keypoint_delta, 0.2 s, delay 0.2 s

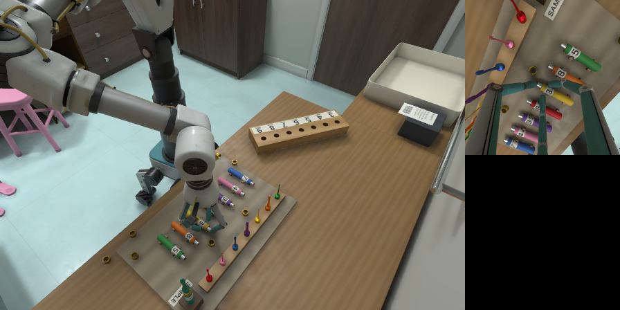R -79 692 373, 0 100 0, -78 0 63, 30, tips 0 -22 200, 19 11 200, -19 11 200. Base. Camera 724, -1 74 67, 100 1 0

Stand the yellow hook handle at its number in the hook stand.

R500509501504500497497501502t500500500i500500500m500500500 B500500500
